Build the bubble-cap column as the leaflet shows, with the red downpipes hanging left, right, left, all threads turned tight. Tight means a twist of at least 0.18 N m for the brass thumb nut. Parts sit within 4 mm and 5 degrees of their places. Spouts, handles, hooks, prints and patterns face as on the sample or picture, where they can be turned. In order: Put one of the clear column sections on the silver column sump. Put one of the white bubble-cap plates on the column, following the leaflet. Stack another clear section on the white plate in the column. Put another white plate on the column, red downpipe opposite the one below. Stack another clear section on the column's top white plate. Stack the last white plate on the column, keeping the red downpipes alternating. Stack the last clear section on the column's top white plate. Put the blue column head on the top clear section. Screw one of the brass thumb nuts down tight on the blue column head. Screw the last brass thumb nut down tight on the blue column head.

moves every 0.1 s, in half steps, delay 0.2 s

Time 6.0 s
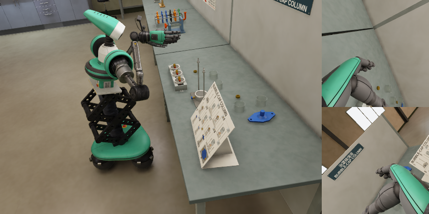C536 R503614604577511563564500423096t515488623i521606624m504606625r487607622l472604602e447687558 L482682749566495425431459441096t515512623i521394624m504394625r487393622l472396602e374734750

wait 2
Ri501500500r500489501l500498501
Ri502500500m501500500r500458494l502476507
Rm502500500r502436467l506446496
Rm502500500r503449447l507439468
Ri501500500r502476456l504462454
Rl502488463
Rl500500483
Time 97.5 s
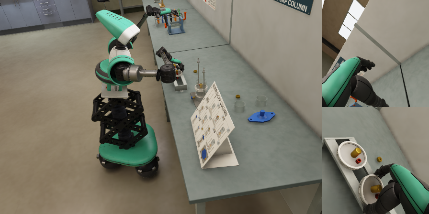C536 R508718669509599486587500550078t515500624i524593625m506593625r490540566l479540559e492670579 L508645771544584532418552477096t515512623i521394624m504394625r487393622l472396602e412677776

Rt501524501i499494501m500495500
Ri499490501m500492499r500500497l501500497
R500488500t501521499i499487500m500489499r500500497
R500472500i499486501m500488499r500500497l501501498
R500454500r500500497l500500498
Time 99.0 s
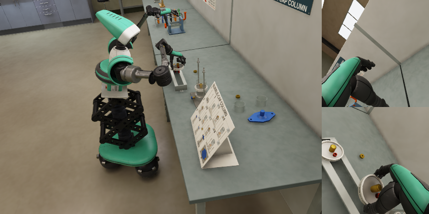C536 R511691645510599491587496550076t515502625i524593626m506593625r490541557l478542551e481662554 L508645771544584532418552477096t515512623i521394624m504394625r487393622l472396602e412677776

R505456389e417498416
R513464387e412504423
R519470388e413506435
R527474388
R536476390498500500500
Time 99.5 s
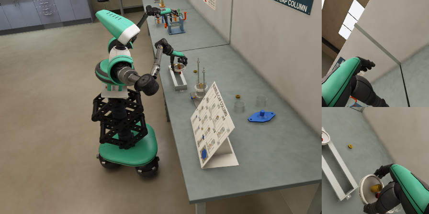C536 R513681617510599492587495550076t515502625i524593626m506593625r490542556l478542551e460663533 L508645771544584532418552477096t515512623i521394624m504394625r487393622l472396602e412677776

R545480394
R556484401496500501500
R564490418
R572498441494500500500
R577506470494500500500
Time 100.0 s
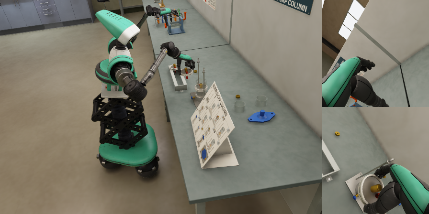C536 R524677591509599490587497550076t515502625i524593626m506593625r490542556l478542551e448664527 L508645771544584532418552477096t515512623i521394624m504394625r487393622l472396602e412677776

R582512498494500500500
R572514517496500499500
R555512523496500499500e543496524
R532506519
R513500511
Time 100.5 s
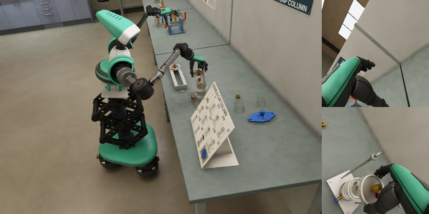C536 R542680589508599486586500550076t515502625i524593626m506593625r490542556l478542551e459665533 L508645771544584533418552477096t515512623i521394624m504394625r487393622l472396602e412677776

hold
hold
hold
R498512499504500501500
R498528499509498502500
R497544497509498502500
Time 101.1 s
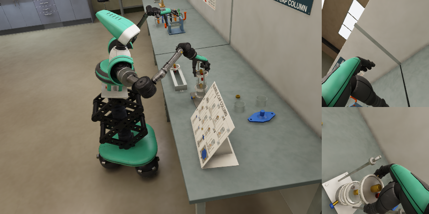C536 R544681591509599486586499550076t515502625i524593626m506593625r490542556l478542551e460664533 L508645771544584532418552477096t515512623i521394624m504394625r487393622l472396602e412677776

R500546498506500500500
R498538500
R500526500
R498518500
R498514500
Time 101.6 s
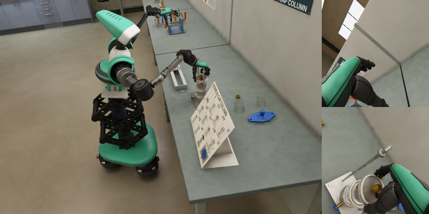C536 R544691590508599491586498550076t515502625i524593626m506593625r490542556l478542551e457667531 L508645771544584532418552477096t515512623i521394624m504394625r487393622l472396602e412677776

R498508500
hold
hold
Rt501516500i499491501m500492500r500501500
Rt501505500i500497500m500497500
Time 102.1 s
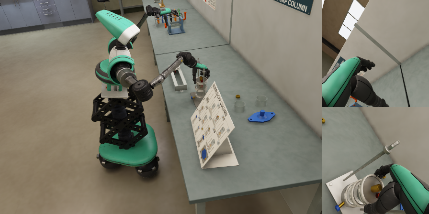C536 R544693590508599491586498550077t514501624i524593626m506594625r490543556l478542551e457667531 L508645771544584532418552477096t515512623i521394624m504394625r487393622l472396602e412677776

Rt500499500i500501500m500501500r500499500
Rt500499500m500501500r500499500
Rt500499500i500502500m500502500
Rt500499500i500502500m500503500
Rt500494500i500506500m500506500r500500501l500499501
Rt501491500i500507500m500507500r500498503l501497503
Rr500499506l500499504
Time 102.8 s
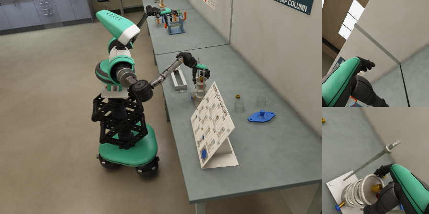C536 R544694590508599491586498550085t514498624i524598626m506598625r490542556l478541551e456668531 L508645771544584532418552477096t515512623i521394624m504394625r487393622l472396602e412677776

Rm500503500l500499503
Rr500500503l500500506
Rr500500502
Rr500500502
R500498500r500500502
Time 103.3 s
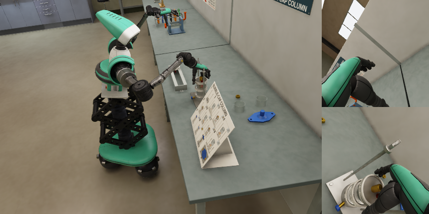C536 R544694590508599491586498550096t515490624i524603625m506603625r490540563l478539558e456668531 L508645771544584532418552477096t515512623i521394624m504394625r487393622l472396602e412677776

Ri500501500r500500502l501500501
Rr500500502
R500496500
R500482500
R502466500
R515452500500502502500
R533446500501508504500
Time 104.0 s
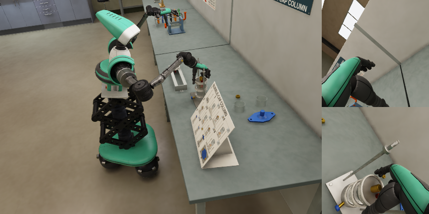C536 R544691590508599491586497550096t515490624i524602626m506603625r490540566l479539560e457667531 L508645771544584532418552477096t515512623i521394624m504394625r487393622l472396602e412677776

R564444498503514503500
R587448493505520505500e565478552
R596462482505522505500e564478556
R594478470505524503500e553480553 Le498496500
R587502451504526501500
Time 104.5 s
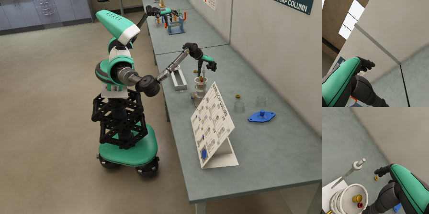C536 R558679589503600494591500541096t515490624i524602626m506603625r490540566l479539560e471663542 L508645771544584533418552477096t515512623i521394624m504394625r487393622l472396602e412677776

R581518436504528499500
R574538424503530495500
R568548419502530491500
R564558418499532488500
R560562421499536486500
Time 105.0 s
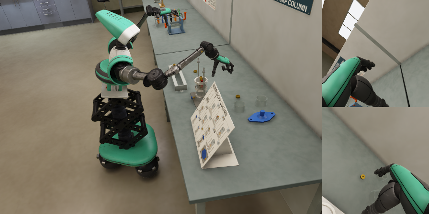C536 R578682575502600497598499519096t515490624i524602626m506603625r490540566l479539560e478663550 L508645771544584532418552477096t515512623i521394624m504394625r487393622l472396602e411677776

R555570424496538484500
R552576429494536483500
R543582442492534484500e506522507
R536580456490532484500
R522566472490524486500
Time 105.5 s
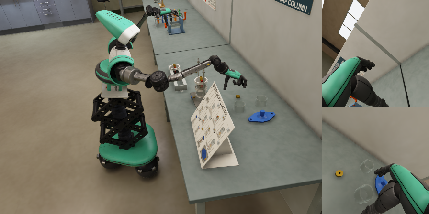C536 R592699557511599493599488489096t515490624i524602626m506603625r490540566l479539560e480669552 L508645771544584532418552477096t515512623i521394624m504394625r487393622l472396602e411677776

R513548484493514489500
R504526493497506495500
hold
hold
hold
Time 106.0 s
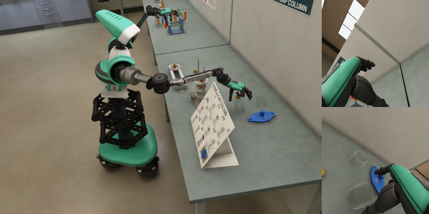C536 R596711551517597485595479476096t515490624i524602626m506603625r490540566l479539560e481672553 L508645771544584532418552477096t515512623i521394624m504394625r487393622l472396602e411677776

hold
R500518502t500506501i500497500m500495500
R500536502498502499500i500497500
R501552504i500498500m500495500
R501554504i500502499
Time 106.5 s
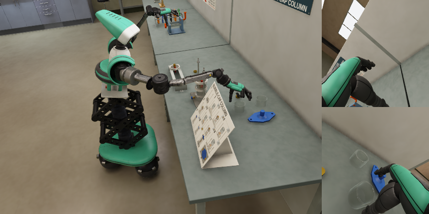C536 R597714551518597485595479476089t515495625i524597627m506600625r490540566l479539560e481673553 L508645771544584532418552477096t515512623i521394624m504394625r487393622l472396602e411677776

R500544502i500504498
R498532500i500506498
R500514498t500505501m500497500l500500499
Rt500510501i500503499m500495500r500500498l500500497
Rt500510501m500495500r500500497
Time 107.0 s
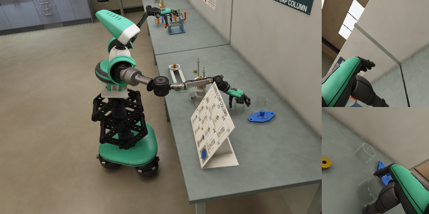C536 R597724552518597484594478475085t515497625i523596627m506597625r490540566l479539560e481677554 L508645771544584532418552477096t515512623i521394624m504394625r487393622l472396602e411677776

Rt500509501i500501500m500496500r500500497
Rt500492499i500498499m500504500r500500502l500500502
Rt500489498i501503497r500500502l500500502
Ri501504497r500500502
R498500500t500502499i501504499m500492500r500500501
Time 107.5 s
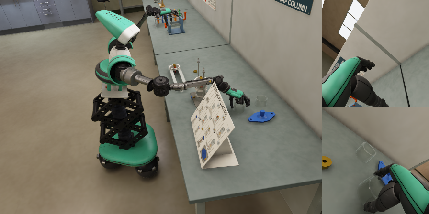C536 R597724551518597484594478475081t515499625i523594627m506596625r490540565l478539559e481677554 L508645771544584532418552477096t515512623i521394624m504394625r487393622l472396602e411677776

Rt500512500i500495500m500488500
Rt500513501i500488501m500488500l501500501
Rt500513500i500488500m500490500
Rt500499500i500488500m501500500
Rt500504500i500501500m500498499
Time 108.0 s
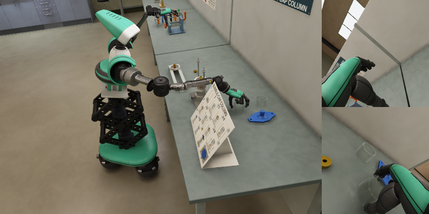C536 R597724552518597484594478475067t515505625i524588626m506586626r490540566l479539560e481677554 L508645771544584532418552477096t515512623i521394624m504394625r487393622l472396602e411677776

Rt500513500i499499500m500494499r500500498l500500498
Rt501523499i499496500m500490498r500500497
R500488500t501523498i499492500m500488498l500500497
R500472500500498502500t501523498i499490500m500486498r500500497
R500444502501492504500t501522498r500500497l501501498
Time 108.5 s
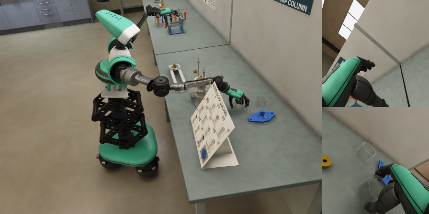C536 R597724552518597484595479475064t515507625i524587625m506587625r490540564l479539558e481677554 L508645771544584532418552477096t515512623i521394624m504394625r487393622l472396602e411677776

R498416509504482509500r500500497l501501498
R492396518503472514500r500500497l501501498
R485390529504466517500l500500498e509448512
R476396543502466518500r500501497l500500498
R465408556500466516500
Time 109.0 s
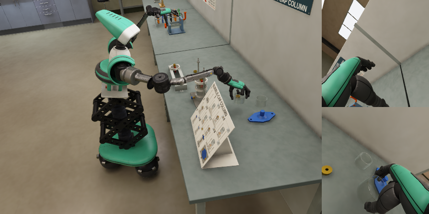C536 R595704555511599489599488491064t515507625i524586626m506586625r490540560l479540554e482669555 L508645771544584533418552477096t515512623i521394624m504394625r487393622l472396602e411677776

R454424569500468515500r500501498l500501498
R442436574501472510500
R433446579500474508500
R427450578499474504500t500522498r499501499l500501499
R422452575500472500500
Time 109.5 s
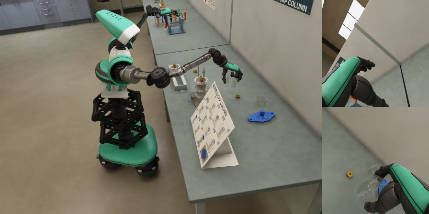C536 R583685572504600491598498518064t515507625i524586626m506586625r490541557l478541552e480663553 L508645771544584532418552477096t515512623i521394624m504394625r487393622l472396602e411677776

R418450568501472498500e468494463
R409454558504470493500r500502499e457494453
R402460545505470488500
R398480530509470485500
R401500515510472483500
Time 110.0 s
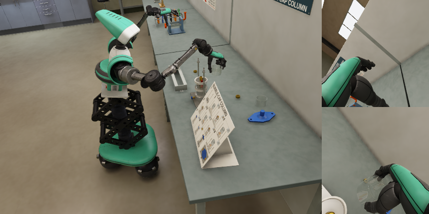C536 R562673589511599493590493542064t515507625i524586626m506586625r490543556l478542551e470662542 L508645771544584532418552477096t515512623i521394624m504394625r487393622l472396602e411676776

R414514503511478485500
R435518498509484487500
R462514497508490492500
R483506498
R496502499
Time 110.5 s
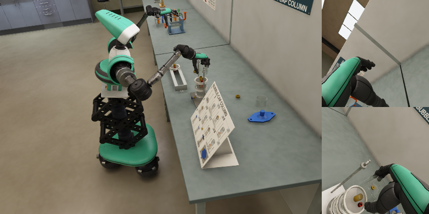C536 R545675591524597503580478556064t515507625i524586626m506586625r490543556l478542551e452665529 L508645771544584532418552477096t515512623i521394624m504394625r487393622l472396602e411676776

hold
hold
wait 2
R500514498500500502500
R501528498499500504500
R501540496
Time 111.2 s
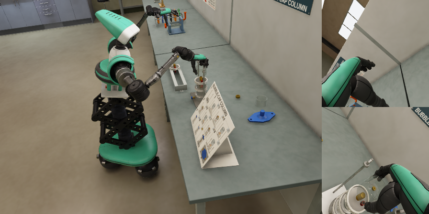C536 R544675590524597504580478556064t515507625i524586626m506586625r490543556l478542551e451666528 L508645771544584532418552477096t515512623i521394624m504394625r487393622l472396602e411676776

R500542498500500502500
R500536498
R498526500
R500518500
R498514500
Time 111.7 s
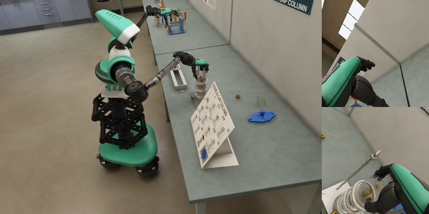C536 R544684590522597504580480557064t515507625i524586626m506586625r490543556l478542551e449667527 L508645771544584532418552477096t515512623i521394624m504394625r487393622l472396602e411676776

R500508500
hold
hold
hold
Rt500511499i500496500m500493499
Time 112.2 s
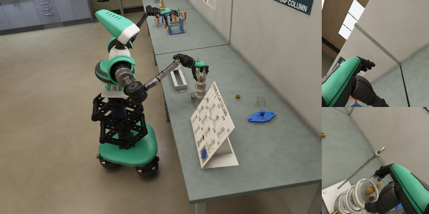C536 R544687590522597504580479556065t514506624i524586626m506586625r490543556l478542551e449667527 L508645771544584532418552477096t515512623i521394624m504394625r487393622l472396602e411676776

Rt501500500i500499500m500499500
Rt500499500i500501500m500501500
R500502500t500499500i500502500m500502500
Rt500499500i500503500m500502500
Rt500498500i500503500m500503500
Rt500492500i500508500m500508500r500498504l501498502
Rt500487500i500513500m500513500r500499503l500499503
Rt500488499i500509500m500512500r500498507l501498506
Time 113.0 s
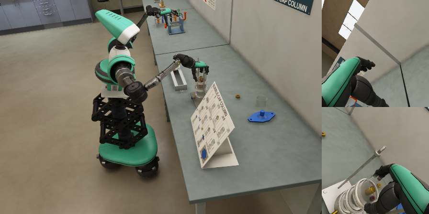C536 R544687590522597504580480557074t515502624i524591626m506591625r490543556l478542551e449667527 L508645771544584532418552477096t515512623i521394624m504394625r487393622l472396602e411676776

Ri500506499r500500504l500499503
Rr500500504
Rr500500502l500500502
Rr500500502
Rr500500502
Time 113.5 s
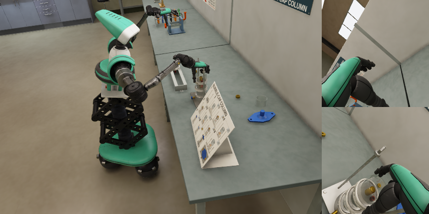C536 R544687590522597504580480557096t514490623i524603625m506603625r490541564l478540557e449667527 L508645771544584532418552477096t515512623i521394624m504394625r487393622l472396602e411676776

R500490500l500500502
R500474500r500499501
R500456498500498500500r500499501
R501446496498492500500l501499501
R500432494498482499500
R500418494498470499500
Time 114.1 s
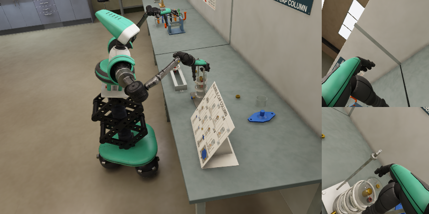C536 R544681590522597504579480557096t514490623i524603625m506603625r490541566l478540559e451666528 L508645771544584532418552477096t515512623i521394624m504394625r487393622l472396602e411676776

R499416496497464497500
R499422502495460497500e538480521
R494436510495460497500
R490446517497460497500
R484462527498460499500
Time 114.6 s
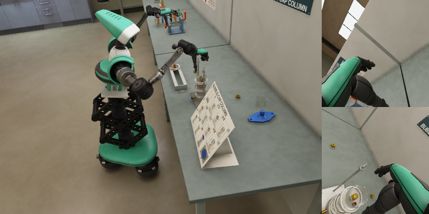C536 R544662589522597507560480577096t514490623i524603625m506603625r490540566l479539560e459663533 L508645771544584533418552477096t515512623i521394624m504394625r487393622l472396602e412677776

R480478534498462499500
R474496544498462499500
R472510552497462497500
R468522562497460497500
R466532568498460499500
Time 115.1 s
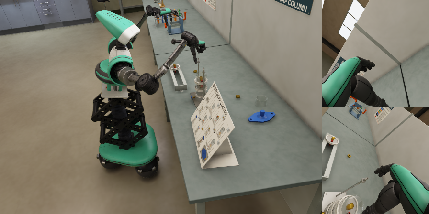C536 R539656598521597513530481594096t514490623i524603625m506603625r490540566l479539560e466662538 L508645771544584532418552477096t515512623i521394624m504394625r487393622l472396602e412677776

R465540575498460499500
R464546579498460499500e518510516
R465548583498460499500
R465550583498462499500
R466552587498460499500
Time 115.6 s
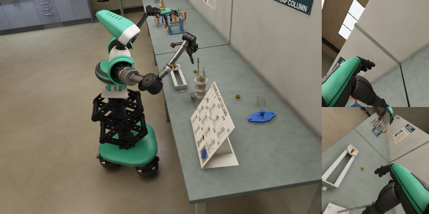C536 R531665617518597517496484599096t514490623i524603625m506603625r490540566l479539560e471664542 L508645771544584532418552477096t515512623i521394624m504394625r487393622l472396602e411677776

R468552586498460499500
R473550587498460499500
R474548585498462499500e541512556
R476546584498462499500e540510560
R476542584497460497500e537510565
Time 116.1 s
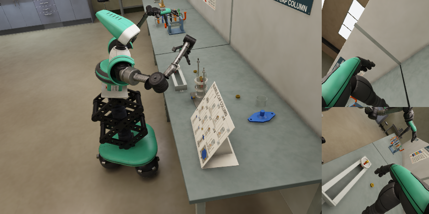C536 R523678639513597519462487592096t514490623i524603625m506603625r490540566l479539560e481669554 L508645771544584533418552477096t515512623i521394624m504394625r487393622l472396602e411677776

R478542584497460497500e537512573
R479538582497460497500e534510578
R479538582497462497500e531510583
R479536582497462497500e526508586
R479536580497460497500e521502592
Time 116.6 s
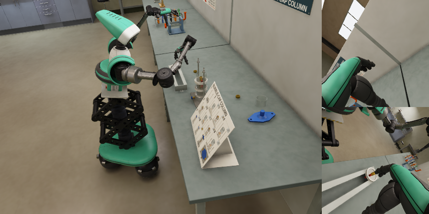C536 R517689660508598520433491573096t514490623i524603625m506603625r490540566l479539560e490671573 L508645771544584533418552477096t515512623i521394624m504394625r487393622l472396602e412677776

R478534578497460497500
R476532576497462495500
R475532574497462495500
R475530572497460495500
R474530570497462495500
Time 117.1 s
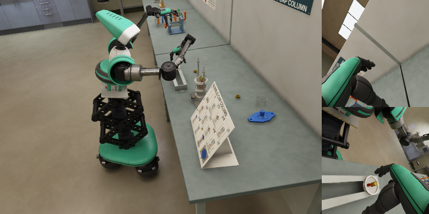C536 R512698680504598519412495547096t514490623i524603625m506603625r490540566l479539560e494672597 L508645771544584533418552477096t515512623i521394624m504394625r487393622l472396602e412677776

R474526562497466495500
R479520547497474495500
R485510529499484496500e489490540
R493504512
R498500500500498500500
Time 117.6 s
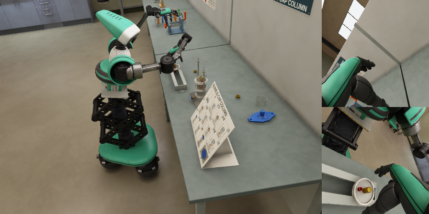C536 R506705695503599517402499520096t514490623i524603625m506603625r490540566l479539560e491671616 L508645771544584532418552477096t515512623i521394624m504394625r487393622l472396602e411677776

hold
hold
R500516500
R500534500
R500550500
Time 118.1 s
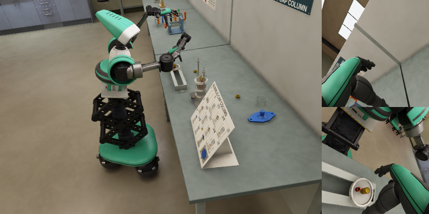C536 R506705696503599517402500518096t514490623i524603625m506603625r490540566l479539560e490671617 L508645771544584532418552477096t515512623i521394624m504394625r487393622l472396602e411677776

R500550500
R500542500
R500528500
R500514498
R500506498
